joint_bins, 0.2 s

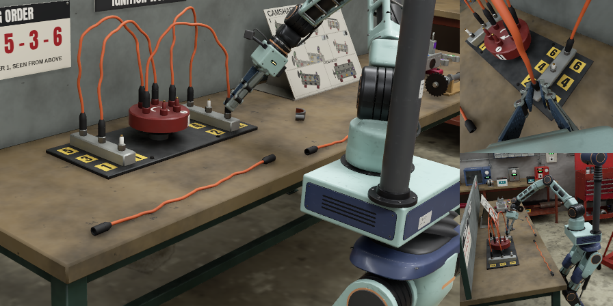R joints 60 48 36 87 16 49 -98, 586 -199 86, 38 48 -79, 79 -61 0, 17. Torso joints 352. Base. Camera -655 1306 659, 60 -72 -35, -76 -65 5

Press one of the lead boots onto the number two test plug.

128 128 128 128 128 128 128 0 128 128 128 128
